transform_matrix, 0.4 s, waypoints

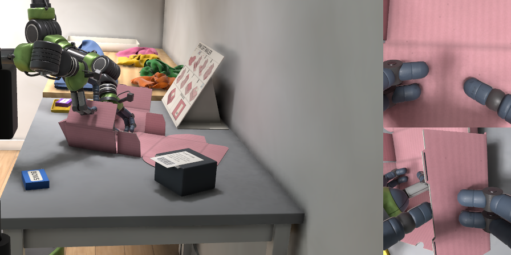R 499 -123 910, 27 44 -85, 3 -89 -45, 22, tips 0 -20 130, 12 18 131, -12 18 129. L 534 36 784, 48 8 -87, 0 -100 -9, 36, tips 0 24 125, 12 -26 130, -12 -32 127. Base. Camera 1167 -1415 1284, -26 92 -28, 95 29 7
right matrix: 0.963 0.033 0.268 0.499 -0.093 -0.891 0.444 -0.123 0.254 -0.452 -0.855 0.910; gripper: 0.022; thumb: 0.000 -0.020 0.130; index: 0.012 0.018 0.131; middle: -0.012 0.018 0.129
left matrix: 0.877 -0.004 0.481 0.534 -0.046 -0.996 0.077 0.036 0.479 -0.090 -0.873 0.784; gripper: 0.036; thumb: 0.000 0.024 0.125; index: 0.012 -0.026 0.130; middle: -0.012 -0.032 0.127
base: 0.000 0.000 0.000

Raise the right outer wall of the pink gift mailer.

right matrix: 0.957 0.027 0.290 0.498 -0.175 -0.742 0.648 -0.056 0.233 -0.670 -0.705 0.901; gripper: 0.020; thumb: 0.000 -0.019 0.129; index: 0.012 0.018 0.130; middle: -0.012 0.018 0.131
left matrix: 0.882 -0.004 0.472 0.531 -0.049 -0.995 0.082 0.039 0.469 -0.095 -0.878 0.766; thumb: 0.000 0.026 0.129; index: 0.012 -0.025 0.129; middle: -0.012 -0.027 0.130
base: 0.000 0.000 0.001
